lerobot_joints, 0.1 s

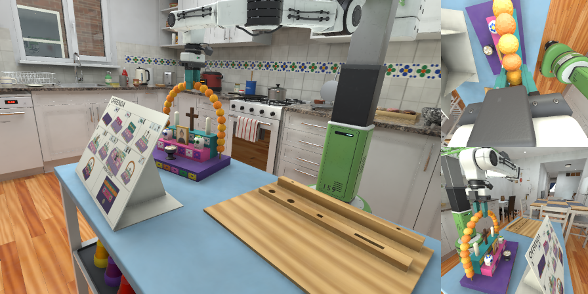R joints 6 84 90 84 -84 -90 -11, 666 -402 308, 0 0 -100, -98 -19 0, 30. Torso joints 565. Base. Camera 1300 370 375, -69 -65 -30, -70 71 6
{"j1.pos": 5.6, "j2.pos": 84.0, "j3.pos": 89.6, "j4.pos": 84.4, "j5.pos": -83.9, "j6.pos": -89.9, "j7.pos": -11.2, "grip.pos": 32, "t1.pos": 565.3, "forward.pos": 0.0, "left.pos": 0.0, "turn_left.pos": 0.0}

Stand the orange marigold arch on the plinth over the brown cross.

{"j1.pos": 5.6, "j2.pos": 83.5, "j3.pos": 89.9, "j4.pos": 84.3, "j5.pos": -83.5, "j6.pos": -89.6, "j7.pos": -11.1, "grip.pos": 0, "t1.pos": 565.3, "forward.pos": 0.0, "left.pos": 0.0, "turn_left.pos": 0.0}
